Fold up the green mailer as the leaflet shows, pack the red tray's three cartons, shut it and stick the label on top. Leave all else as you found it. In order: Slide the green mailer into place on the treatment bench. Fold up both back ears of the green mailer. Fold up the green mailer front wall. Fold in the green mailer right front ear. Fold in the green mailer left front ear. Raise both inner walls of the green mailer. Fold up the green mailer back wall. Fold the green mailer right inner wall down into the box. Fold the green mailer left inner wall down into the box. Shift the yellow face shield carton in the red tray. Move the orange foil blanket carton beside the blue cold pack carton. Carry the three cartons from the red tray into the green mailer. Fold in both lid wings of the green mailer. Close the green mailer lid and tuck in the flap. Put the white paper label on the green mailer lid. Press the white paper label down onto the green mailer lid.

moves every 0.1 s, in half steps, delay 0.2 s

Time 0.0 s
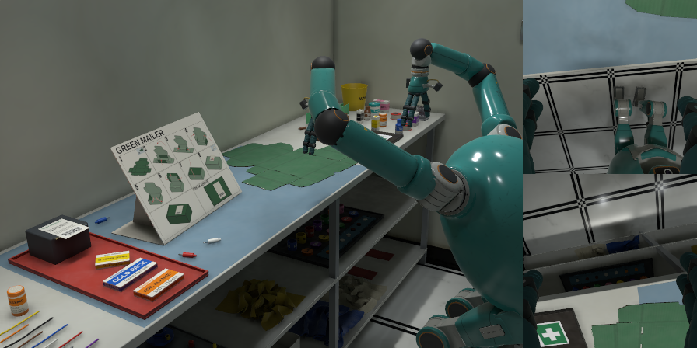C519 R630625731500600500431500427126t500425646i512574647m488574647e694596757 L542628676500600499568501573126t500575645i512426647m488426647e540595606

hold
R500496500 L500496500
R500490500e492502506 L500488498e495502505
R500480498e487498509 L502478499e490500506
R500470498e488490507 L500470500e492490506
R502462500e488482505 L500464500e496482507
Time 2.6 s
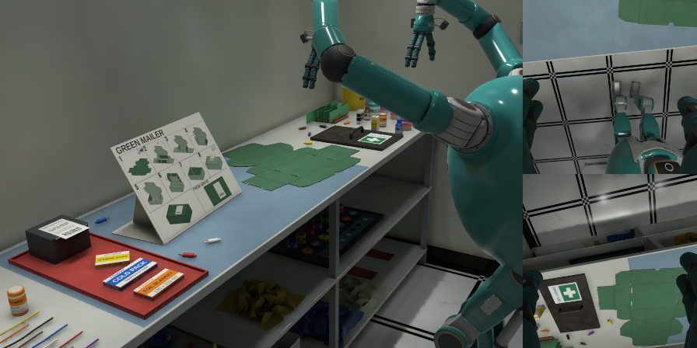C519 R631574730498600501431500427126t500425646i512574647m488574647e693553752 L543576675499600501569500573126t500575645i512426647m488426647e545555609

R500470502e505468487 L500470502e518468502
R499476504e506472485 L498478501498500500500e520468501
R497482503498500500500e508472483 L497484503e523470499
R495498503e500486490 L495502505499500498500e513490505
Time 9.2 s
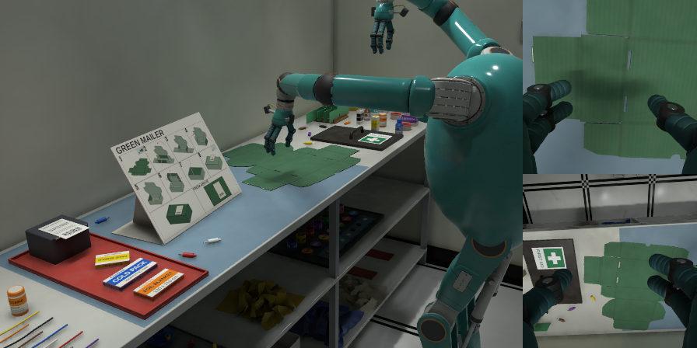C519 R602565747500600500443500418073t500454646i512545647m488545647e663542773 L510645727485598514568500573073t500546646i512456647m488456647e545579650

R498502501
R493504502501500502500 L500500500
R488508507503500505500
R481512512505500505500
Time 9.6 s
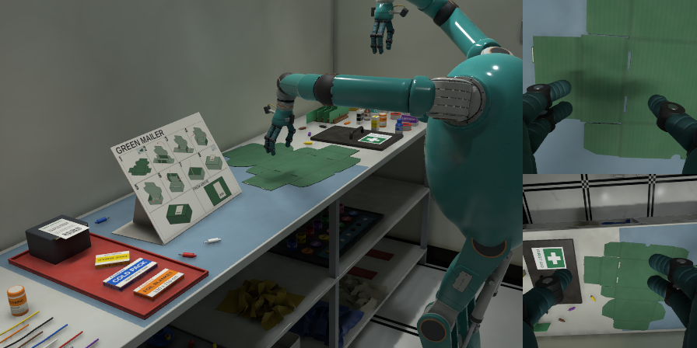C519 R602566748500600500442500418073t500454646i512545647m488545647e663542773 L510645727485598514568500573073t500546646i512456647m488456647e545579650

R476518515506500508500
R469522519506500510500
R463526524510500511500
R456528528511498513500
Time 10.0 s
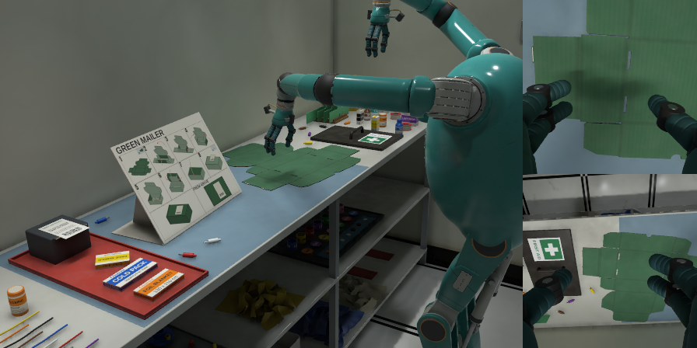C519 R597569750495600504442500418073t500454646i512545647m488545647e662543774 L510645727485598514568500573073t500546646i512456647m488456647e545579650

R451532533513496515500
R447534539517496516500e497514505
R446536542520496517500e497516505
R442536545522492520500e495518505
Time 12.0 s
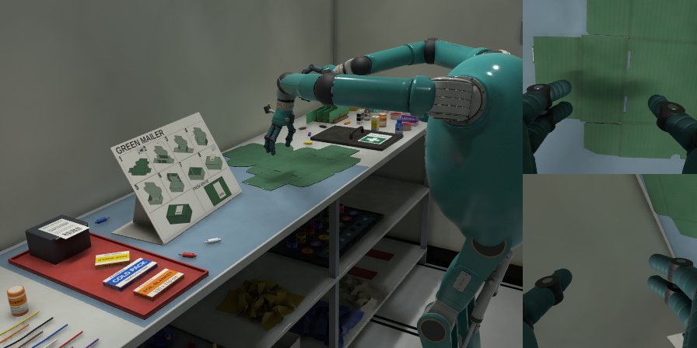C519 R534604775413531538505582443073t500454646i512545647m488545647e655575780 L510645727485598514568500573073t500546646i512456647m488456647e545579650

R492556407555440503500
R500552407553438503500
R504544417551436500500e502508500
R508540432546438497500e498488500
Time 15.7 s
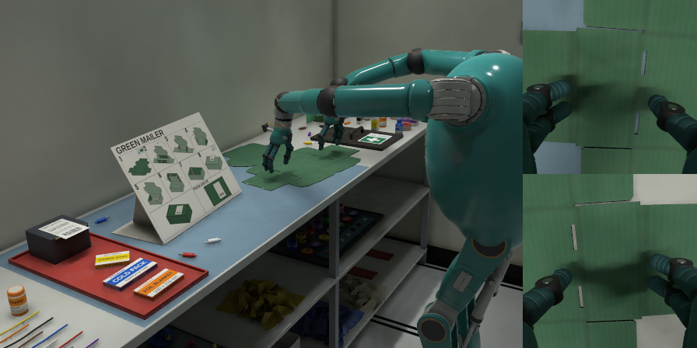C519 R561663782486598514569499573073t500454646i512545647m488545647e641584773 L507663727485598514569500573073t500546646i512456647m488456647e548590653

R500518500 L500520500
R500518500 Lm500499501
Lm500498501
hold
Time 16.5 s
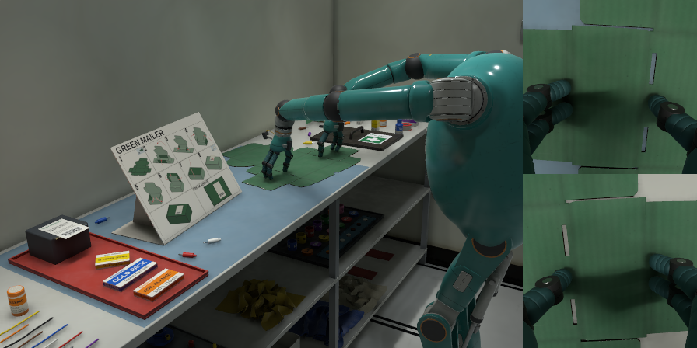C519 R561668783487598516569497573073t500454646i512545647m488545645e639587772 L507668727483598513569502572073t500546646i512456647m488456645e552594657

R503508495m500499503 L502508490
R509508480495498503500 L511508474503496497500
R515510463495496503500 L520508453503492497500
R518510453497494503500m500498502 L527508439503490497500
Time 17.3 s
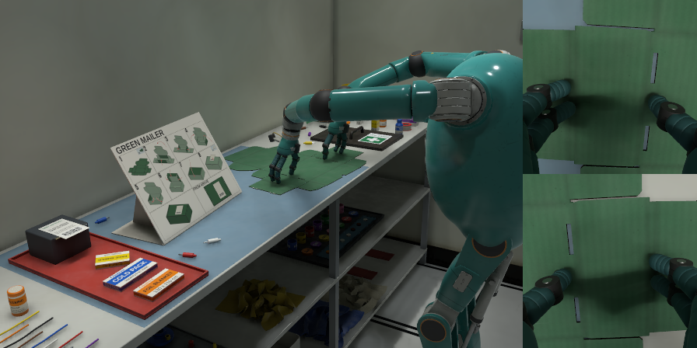C519 R564668773485598515564498577075t500454646i512545647m488548647e642585774 L513668715482598514565501576072t500546646i512456647m488458647e540589640

R519512449496494501500 L528510435499490496500m500491500
R519514449496494501500m500493501 L531510433499492498500
R518514451496494501500m500493500 L530510435500492498500
R517514457496496501500 L524510442500492498500m500492500
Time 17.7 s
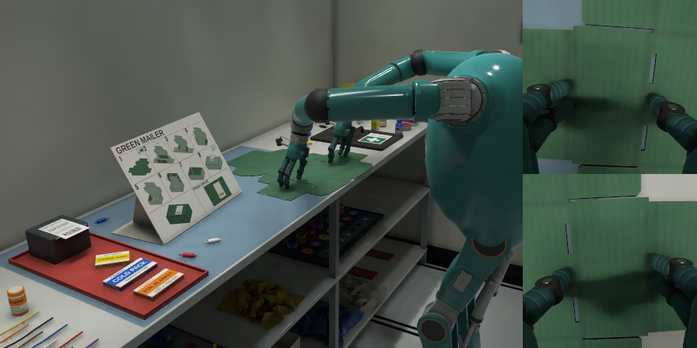C519 R567668762484598515560497580074t500454646i512545647m488547647e643584775 L520668702482598512561501580073t500546646i512456647m488456647e536585627

R513512462496496501500 L520510451
R510512476 L513510470499496496500m500493500
L506508485m500494500
L502508492500498498500
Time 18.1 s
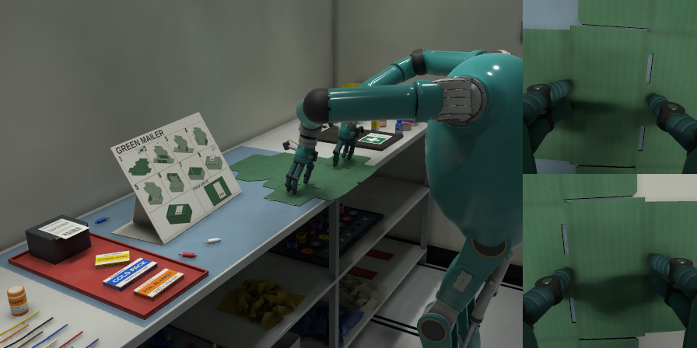C519 R570668754484598514557497582073t500454646i512545647m488544646e643584774 L525668692482598512558501582074t500546646i512456647m488454647e534583617

Rm500497501 Lm500495500
Lm500496500
Rm500498501
R502512499 L501510496
R502512500m500498501 L500512498m500496500
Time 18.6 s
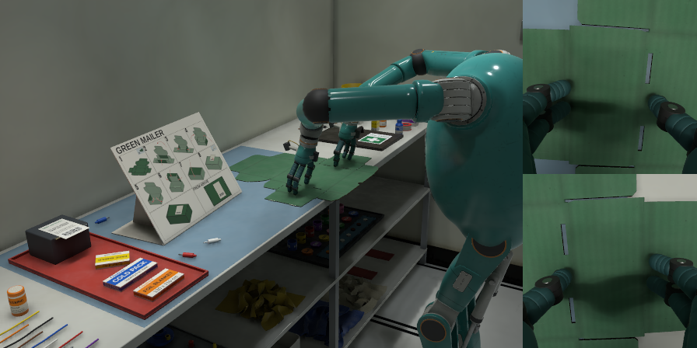C519 R570668754484598514557498582073t500454646i512545647m488544646e643584775 L525668692482598512557500582074t500546646i512456647m488454647e534583615

R501512504 L500512502m500497500
R502512509m500499501 L499512506
R501508513t500503497i500496496m500496495 L498506508t500497496i500504495m500499500
R500490510t500508491i500488485m500490484 L497488505t500492491i500512485m500501501
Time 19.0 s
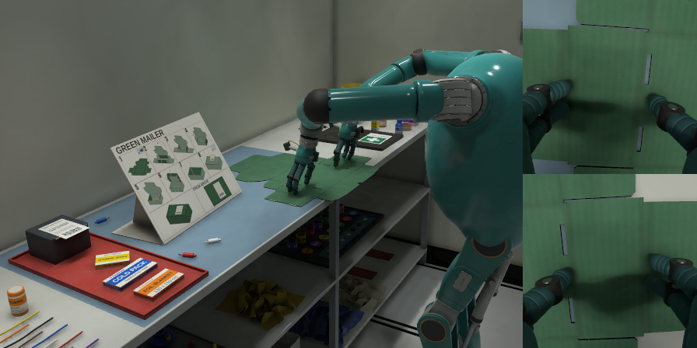C519 R570668754484598514557498582072t500454646i512545647m488542646e643584774 L525668692482598511557501582075t500546646i512456647m488452646e534583616

R493466511496500501500t500511486i500488484m500491485 L490466506503500497500t500489486i500512485
R475446527486500499500t500511487i500490489m500491490 L464446512503502486500t500488488i500510490
R460448548477500494500t500508492i500490496m500491497 L439448520502504476500t500492492i500510496
R451462558473498493500i500497499m500495499 L428462526503504472500t500495497i500505499
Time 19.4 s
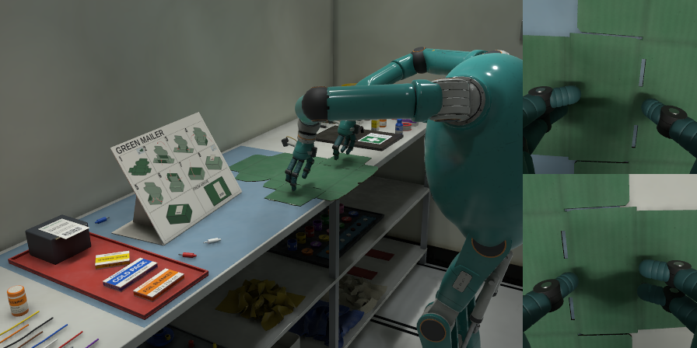C519 R569663757484598511557500582050t500464635i512532633m488531632e644582776 L523663694484598512557499582059t500536635i512468633m488451647e533582617

R451474556475498494500t500503499i500495500m500495500 L429474528503504472500t500498499i500505500
R457480551477498494500t500505500 L437480524502502476500t500499500i500503500
R471486534484500496500t500498502i500495499m500496499 L459486515502502484500t500498500
R488496516494500499500t500504498i500494498m500495498 L480494505t500497500
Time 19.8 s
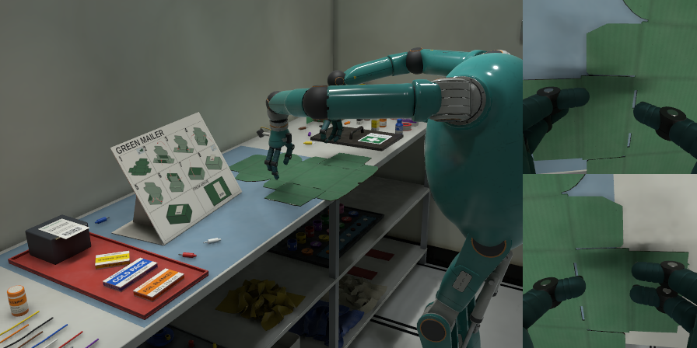C519 R559655768489599492557513581036t500471629i512525631m488524631e640582773 L508655699505599514557486581048t500529629i512475631m488452647e534582622

Rt500502499i500499500m500499500 L492502500500500498500t500496500
R500502502500500500500t500506497i500497499m500498499 Lt500499502
Rt500502501i500502501m500503501 L500504500t500505503i500504498m500506500
Lt500499500i500500499m500503500
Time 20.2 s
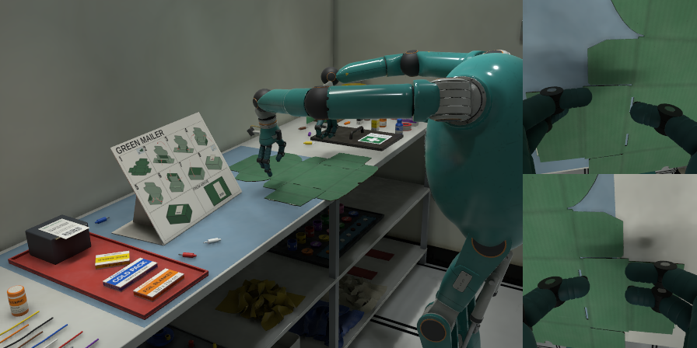C519 R556653771490599486557517581029t500475629i512521630m488521630e635584769 L504653701510598515557482580044t500526629i512477631m488452647e536584629

Li500499500m500510490
Lt500496498m500512485
R502504500i500501500 Lm500511486
R502506500 L499504498m500510492
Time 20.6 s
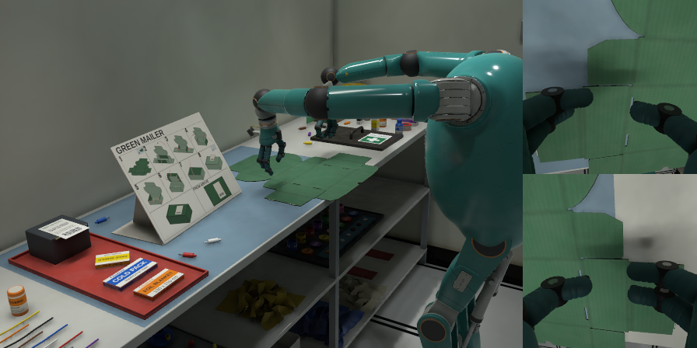C519 R556653771490599486557517581029t500476630i512522631m488523630e635584769 L504653701510598515557482580039t500525630i512478630m488461642e536584629

Lt500498500i500501500m500501500
L500504500t500492497i500506498m500502501
Lt500500501i500499500m500504499
Lt500501500i500501500m500500499
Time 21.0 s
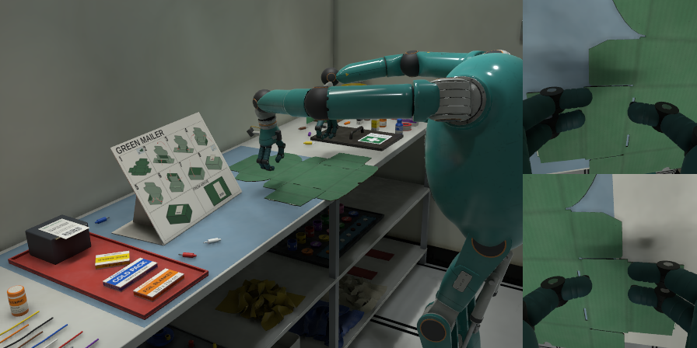C519 R556654771490599486557517581030t500476630i512523631m488523630e635584769 L504654701510598515557482581032t500523629i512478630m488470632e536584629

Lt500495498i500504498m500506496
R498512501 L498512500t500509500i500492500m500498499
R493532504 L492532500t500510501i500490501
R488546505 L487548501t500504502i500497502m500503501
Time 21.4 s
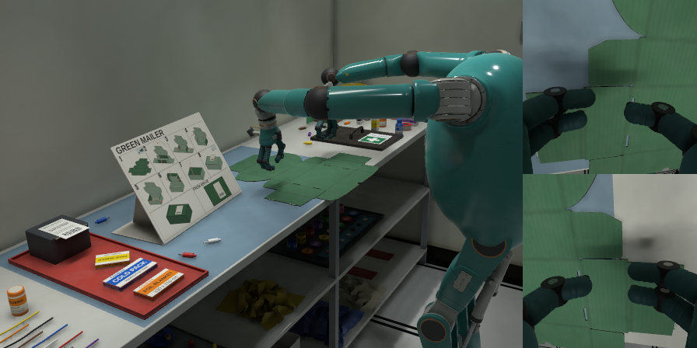C519 R556654772490599486557517581030t500476630i512523631m488523630e635584769 L504654701510598515557482580025t500519628i512481629m488474630e536584629

R484550506 L485552501
R486548505 L487546501t500496500
R491544502 L492544500i500502500
R494542501 L496542501
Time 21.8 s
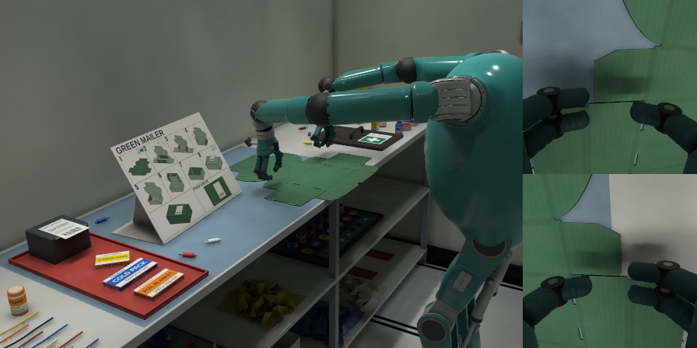C519 R553663773490599486557517581030t500476630i512523631m488523630e631589766 L501663701510598514557482580033t500525630i512476631m488476631e538589632

R496538499 L499538504
R498532500 L501532502
R500524500 L500524500
R500518498 L502518500
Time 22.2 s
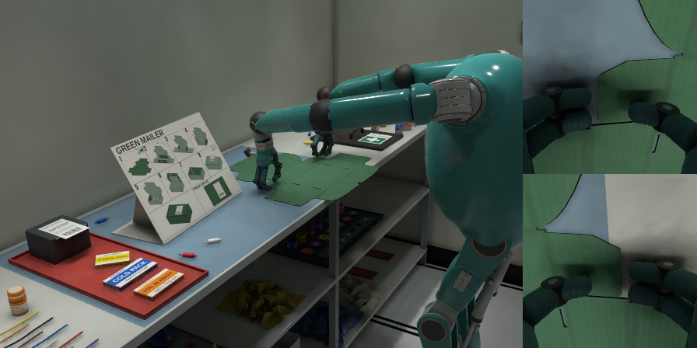C519 R552672773490599486557517581030t500476630i512523631m488523630e628595762 L501672701510598514557482580030t500524629i512477631m488477631e540595636

R500518498 L502520500
R499518498m500501502 L501520502
Ri500502502 Li500498502
Ri500503503m500502504 Li500497503m500497503
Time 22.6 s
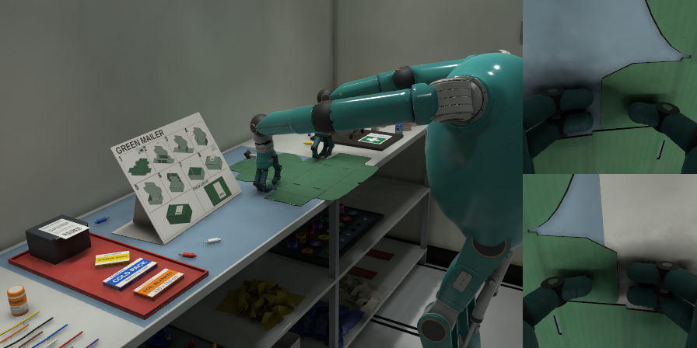C519 R552673773490599487557516581028t500476630i512521629m488522628e627596760 L500673701509599514557483581028t500524629i512479628m488479628e541596638

Ri500503504m500503505 Li500496504m500496504
Ri500504504 Lm500496505
Rm500504505 Li500495505m500495505
Ri500505504m500504505 Lm500495505
R494514492i500505505m500505506 L506514508i500495506m500494506
R487510485 L509510515i500494506
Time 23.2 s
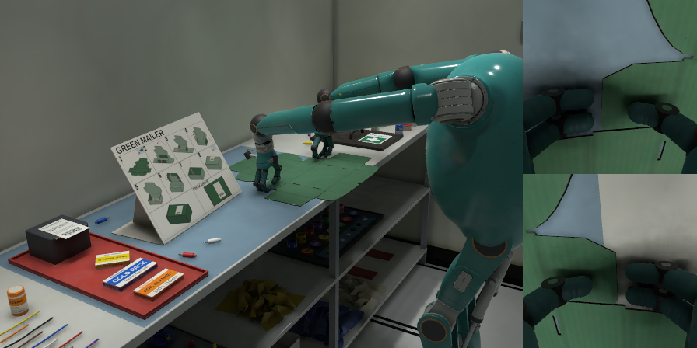C519 R552673773491599487557516581028t500476630i512521629m488521629e626596760 L500673701509599514557484581028t500524629i512479628m488479628e541596638

R484508482i500505504m500505505 L510508519
R487510485m500504504 L510510519m500496504
R492510490 L507510512m500498503
Rm500502503 Li500499502
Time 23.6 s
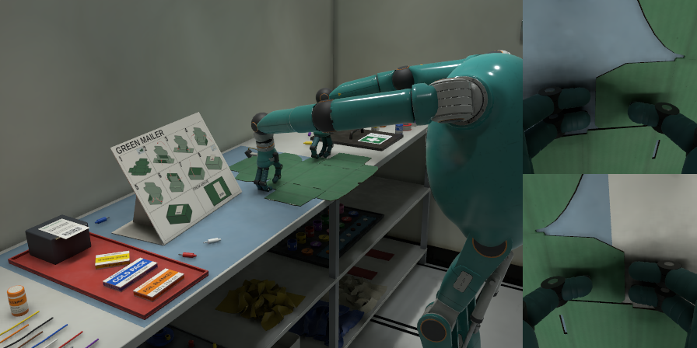C519 R551673772491599488557515581031t500476630i512524631m488524631e625596759 L501672702509599513557484581032t500524629i512475631m488475631e541596639

hold
Ri500500501m500500502 Li500500501m500500502
Ri500499501 Li500501501m500501501
Rm500499502
Ri500498500m500499501 Li500502500m500501501
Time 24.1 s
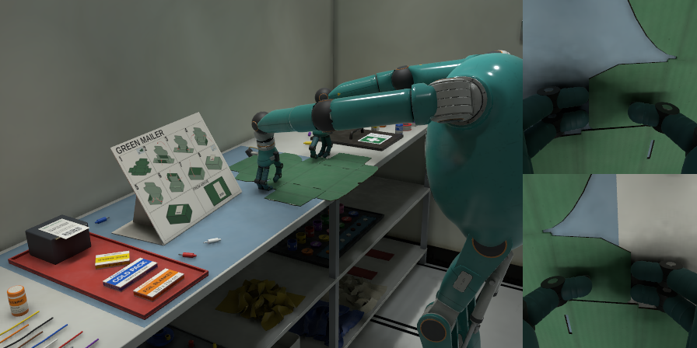C519 R550672771491599487557516581032t500476630i512526632m488525632e625596759 L502672703509599514557484581033t500524629i512475632m488475632e541596639

R499510496 L505510505m500501500
R499504498m500499501 L507504506m500502500
R499494496i500499500m500499501 L508494508i500501500
R498482493i500499499 L508482510
R494470490m500498499 L509468513i500502499m500503499
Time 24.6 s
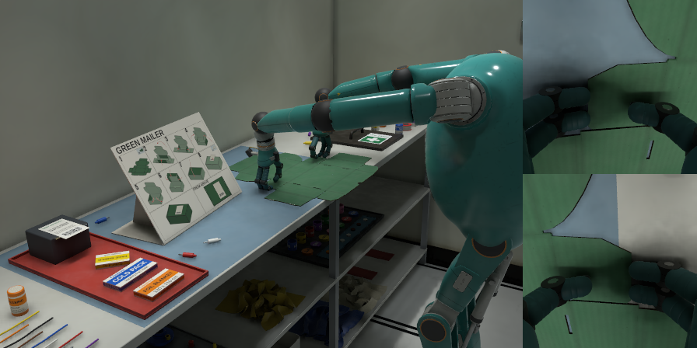C519 R550672771491599487557516581031t500476630i512524632m488524632e625596759 L502672704509599514557483581032t500524629i512475632m488475632e541596639

R490460483i500497498 L513462514i500503498
R485460476t500501499i500496498m500495497 L518460519i500504498m500504498
R481462469t500503498i500494497m500493496 L524460528t500497499i500506497m500506497
R475466459m500493497 L528466536
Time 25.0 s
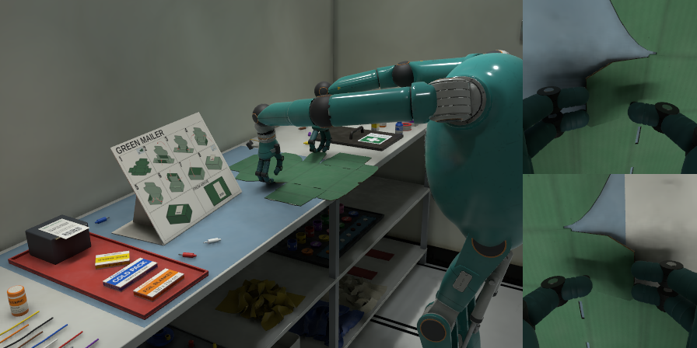C519 R549665770490599487557516581033t500476630i512526632m488527633e626592761 L503665706509599514557483581033t500524629i512475632m488474632e540592638

R471476452 L535476543t500498499
R465490448496500501500 L538490548503500497500
R466504446491500504500t500501500 L539502551508500492500t500499499
R469516451485500509500t500501500m500498502 L534516545513500489500t500498499i500501501m500502501
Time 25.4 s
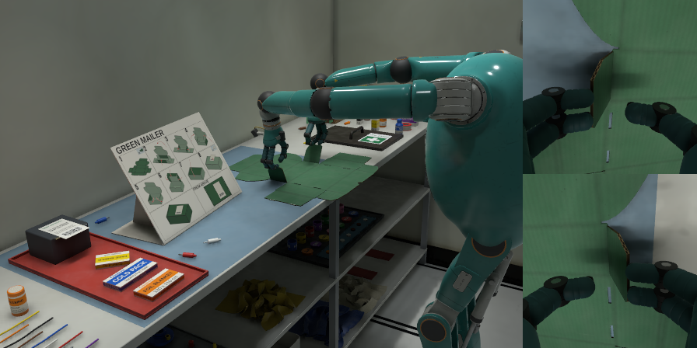C519 R544657763490599487557517581024t500479628i512520629m488521628e623587759 L508657713509598515557483581025t500521628i512480629m488479629e541587641

R474526463480500514500t500502500i500500502m500499502 L527526533516500485500t500497499i500500501
R480532472477500517500t500503499i500499501m500500502 L522532528521500482500t500496499i500500502m500501502
R479524474475500519500t500502500i500499501m500499501 L518524529527500482500t500498501i500501501m500501501
R483528475475500517500i500499500 L519530525525500483500
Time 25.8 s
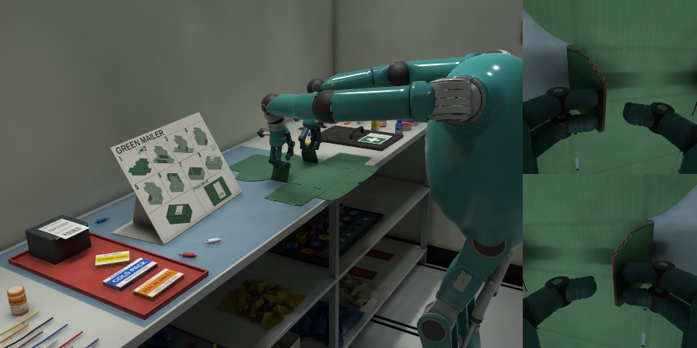C519 R538660753483595475555530578021t500480628i512519629m488518629e620591755 L515660722518595524555470578020t500519627i512482629m488482629e543590645

R487538478480502514500t500501500i500498500m500498500 L516538518520500486500t500502502i500499501m500499501
R489538485487502509500t500499501i500500501m500501501 L511538513513500491500i500499502m500499502
R492532490 L508532510t500501501i500498502m500498502
R496522493t500499501m500502502 L506522508502500499500
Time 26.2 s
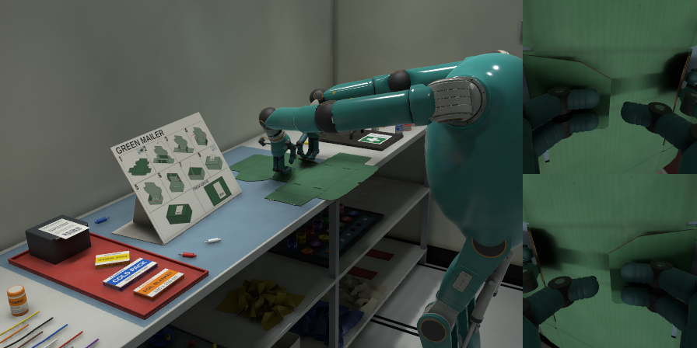C519 R534666748472588461551548571017t500482628i512517629m488516629e621598754 L518666727528588539550452572018t500519629i512483629m488483629e545598645

Rm500502502 L503512503
R500500498 L502500500498500500500
R504480499501500496500i500501501 L502480499496500501500
R508448502505500495500 L501446494493500504500
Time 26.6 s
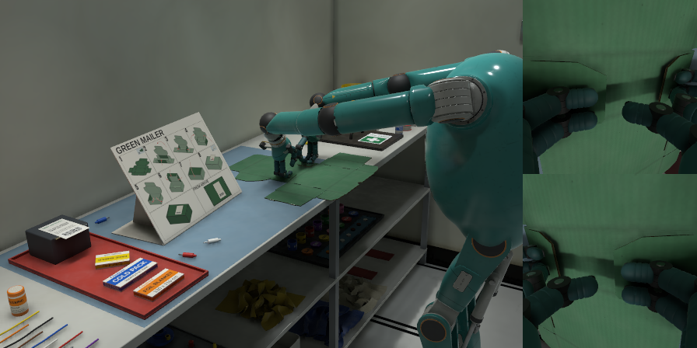C519 R533668747471587460550549571019t500481629i512518630m488518630e620601751 L519668728528587541550450571020t500519629i512482631m488482631e547601647

R512410503510500494500 L499410487490500508500
R512420501510500494500 L501418486492500506500m500501500
R506464499m500499499 L502464492495500503500i500500499
R502498500 L500500498
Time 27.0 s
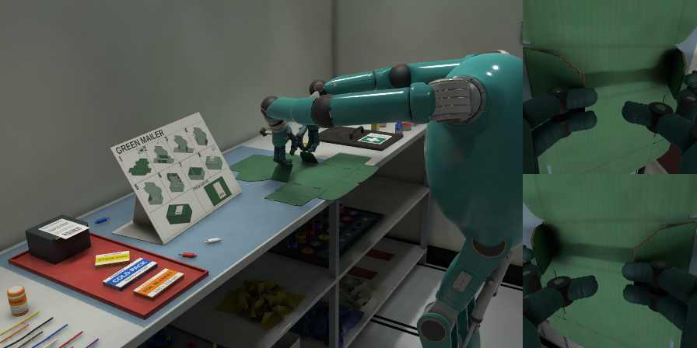C519 R535654747474590465552543574020t500481629i512518631m488519632e623594757 L519654727524590536552457574021t500519629i512481631m488481631e542593643

hold
hold
L500500498
R500502498
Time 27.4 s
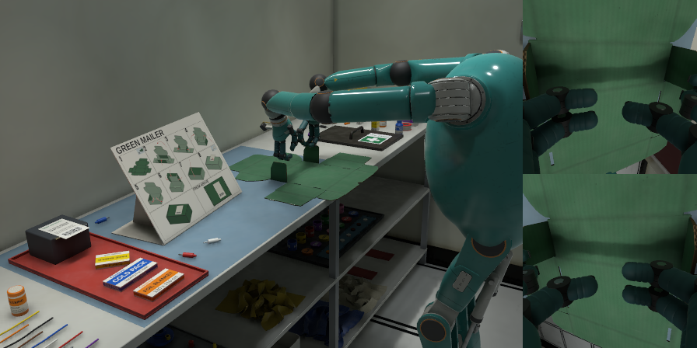C519 R535652748475591466553542574020t500481629i512518631m488518631e623590759 L519652726524591534552458574020t500519629i512482630m488482631e541590641

R499502498
hold
hold
hold
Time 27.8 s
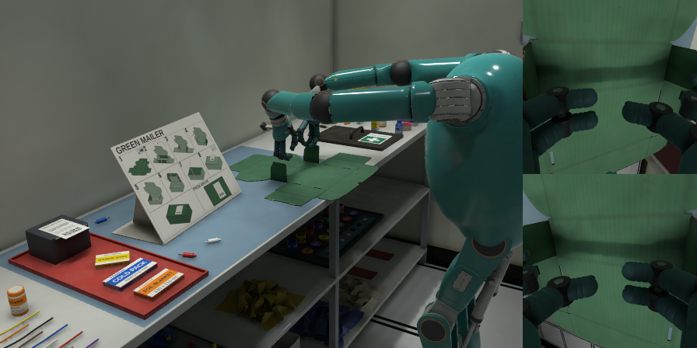C519 R535652747475591466553542574020t500481629i512518631m488518631e623590758 L519652726524591535552458574020t500519629i512482630m488482631e541590641

R529498499500510498500t500491501i500508500m500508500 Lt500495500i500504500m500506499
R556496497501522496500t500488501i500512500m500512500e568478566
R568494498501528496500t500490500 Li500504501m500505500
R569492494499528496500 L504500501t500497500i500504500m500505500
R579494488499534496500 L518504502502500500500t500497500i500505500m500505500
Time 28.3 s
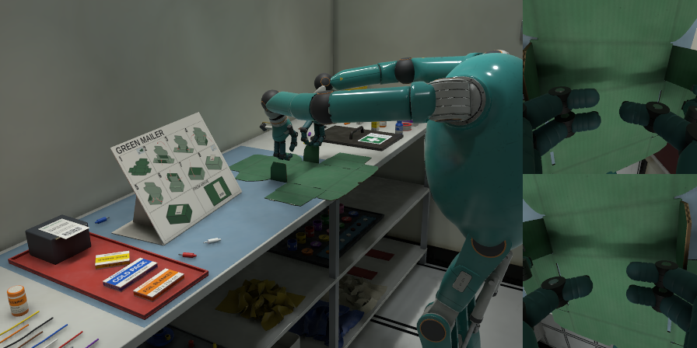C519 R541652747474591469559541570033t500474630i512524631m488524631e630588766 L519652726524591535552458574014t500516629i512484630m488486630e541590641

R593494482501544496500 L540510506504500501500t500497500i500505500m500505500
R599494473499552496500 L565518512505500503500t500496500i500505500m500505500
R595496464499556496500 L587526515509500504500t500496500i500505500m500504500
R585500457499556496500 L578534511507500504500t500496500i500505500m500503500
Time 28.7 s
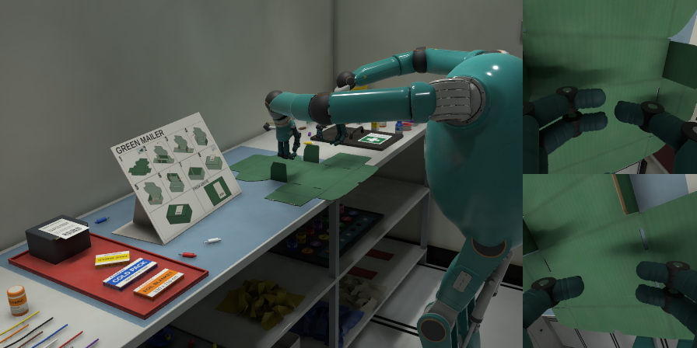C519 R558650746468592478577538552044t500469629i512530631m488530631e648581777 L523653727524590536552457574005t500512630i512489631m488492631e540590638

R575500453499556498500 L550538506506500501500t500496500i500504500
R563508445500558498500 L521546505t500498498i500502499m500502499
R553518437500562500500 L506554501t500493495i500506496m500506496
R534540420501568502500e434568476 L500552500t500488491i500510493m500511493
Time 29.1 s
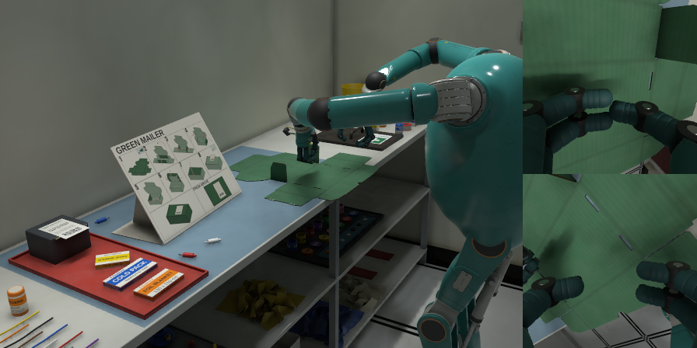C519 R577649738463593493591537516044t500469629i512530631m488530631e659575781 L539660730521589541554455571000t500508630i512495631m488496631e539594634

R515566403501576504500e393612447 L498542500t500486489i500512492m500512492
R502570406500570508500e386602429 L498530500t500491494i500507496m500508495
R498560423502556507500e406576428 L500522500t500496498i500503499m500503498
R497536454501534504500e445546447 L502516500t500500501i500500501m500499501
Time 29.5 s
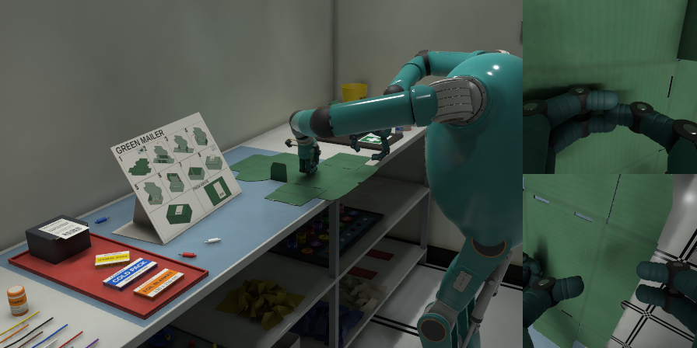C519 R585657721463592514587540470044t500469629i512530631m488530631e645589775 L540670730521589541554454571000t500503626i512499628m488499628e541599635

R498516483500514502500 Lt500503502i500497502m500496503
Lt500503501
Lm500496502
Lm500496502
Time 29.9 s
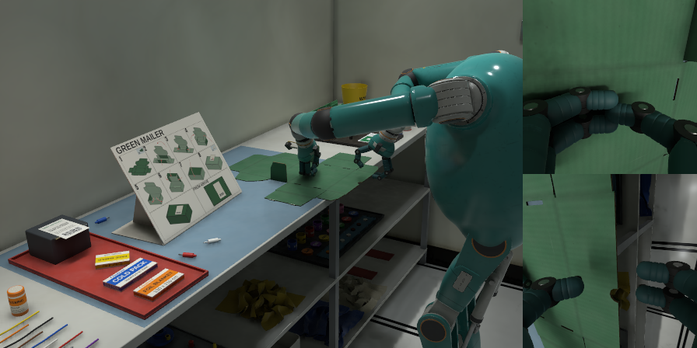C519 R585666710464590525574544448044t500469629i512530631m488530631e632600764 L540672730521589541554454571000t500505628i512498629m488500628e541600635

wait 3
Lm500495502
R497498505
R495498505 Lt500501501
Lm500495503
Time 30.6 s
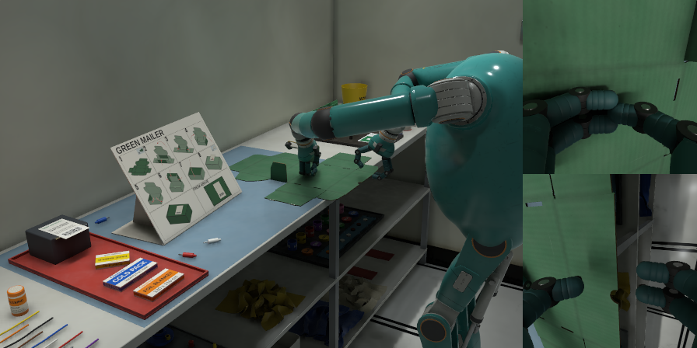C519 R585666710464590525574544448044t500469629i512530631m488530631e632600764 L540672730521589540554455571000t500507628i512498629m488500627e541600636

Li500498501
hold
hold
R495524505 L500520498
R487558509501500502500 L500524498i500499501
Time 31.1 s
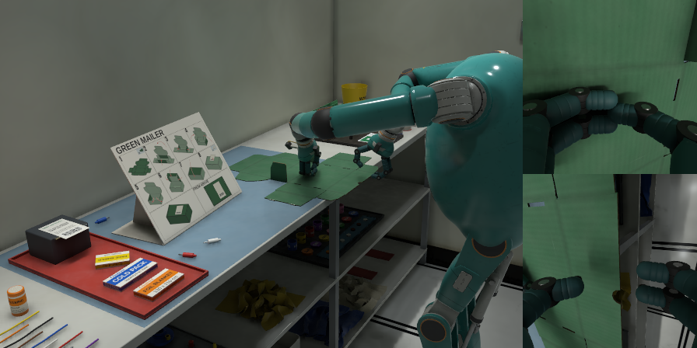C519 R584666711464590525574544448044t500469629i512530631m488530631e632600765 L540672730521589541554455571000t500507628i512498629m488500627e541600636

R477556517 L500526500t500501501
R465528524 Lm500494503
R461506525 Lt500501501
R465498524t500502500i500498500m500498500e495484503
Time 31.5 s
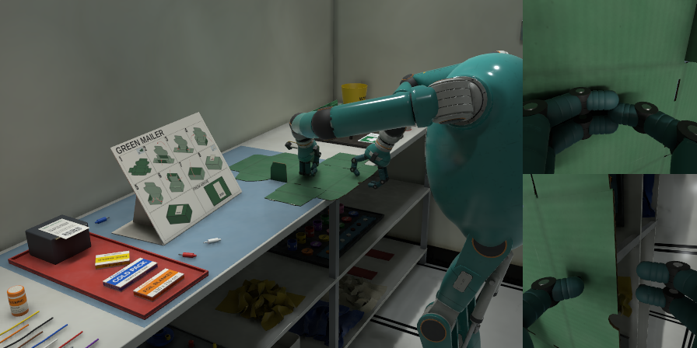C519 R581675713463589526573545449044t500469629i512530631m488530631e633605764 L539672730520589541554455571000t500507628i512499628m488500627e541600636

R477484517
R490468508499500498500t500503500 Lt500502501
R495458503497500495500t500501500i500499500
R492454506497500495500t500505498i500495498m500495498
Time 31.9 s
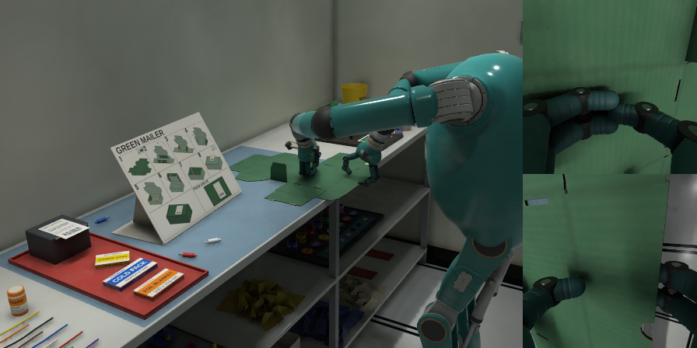C519 R575673717464590525573544449041t500471629i512529631m488529631e633602764 L539672730520589540554455572000t500508627i512499628m488500627e541600636

R485452513497500497500t500509496i500491496m500491496
R473450518497500497500t500513494i500487494m500487494
R460458527497500495500t500510496 L502528499
R453468534t500507498i500490496m500489496 Lm500492504
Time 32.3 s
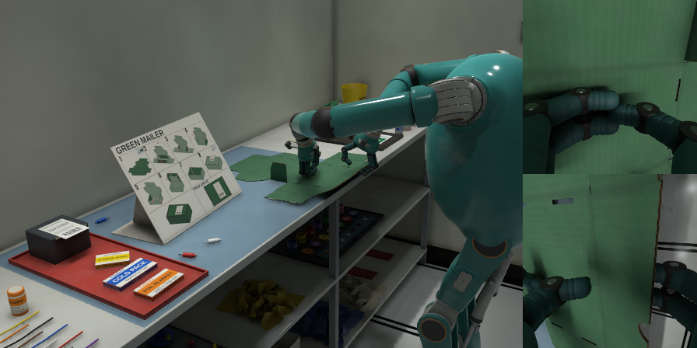C519 R574664718466591524575541448031t500478627i512526630m488527630e633596766 L539671730520589540554455571000t500508627i512499628m488501626e541600636

R449482541t500503500m500493497
R449494547500500502500t500504500i500491497m500491497e501486502
R454512555501500504500t500491505i500503503m500503503e505494503
R461528558503502505500t500490505i500506504m500505504
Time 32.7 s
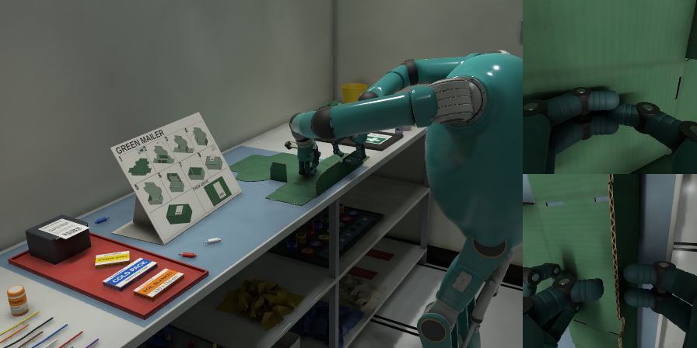C519 R565659725468592522576539448015t500486624i512518627m488519627e632592767 L539672730520589541554455571000t500508627i512499628m488501626e541600636

R476530548503502503500t500491504i500507505m500507505
R489522526i500506504m500505504
R523502508502500500500t500497501i500507504m500507504
R559484494503500503500t500499500i500505503m500505503
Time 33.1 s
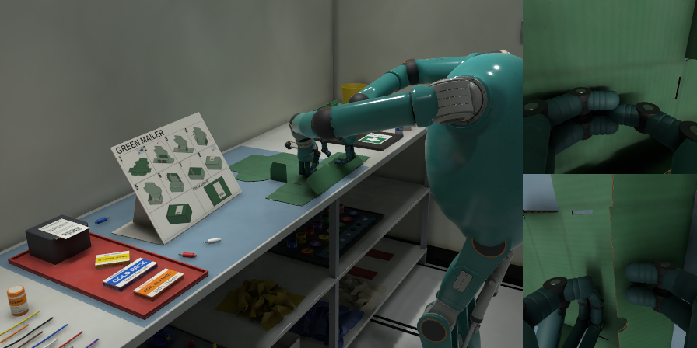C519 R558661734465591524574542448026t500478629i512521629m488522630e633592767 L539672730520589541554455571000t500508627i512499628m488501626e541600636

R586486494t500496500i500508501m500507501
R599506510503500503500t500499500i500504500m500503500
R595520540503492503500t500495500i500504499m500505499e586496546
R583522566503480503500i500500498m500500498e609484549
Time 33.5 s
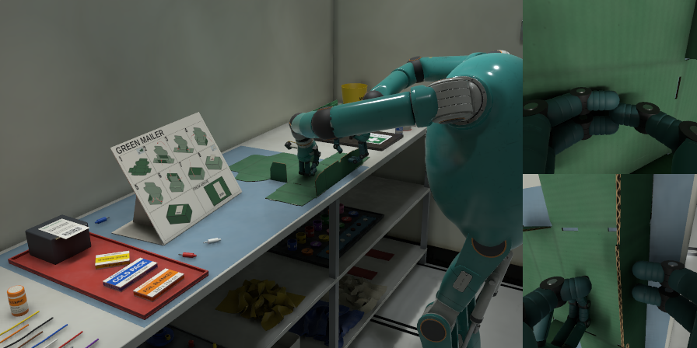C519 R571659733464590525574544449036t500475629i512528632m488528632e640590772 L539672730520589541554455571000t500508627i512499628m488501626e541600636

R556516559501480502500i500498498e594482537
R529508534500486500500i500498499m500498499 Lt500502501
R511506513
R501502504500498500500
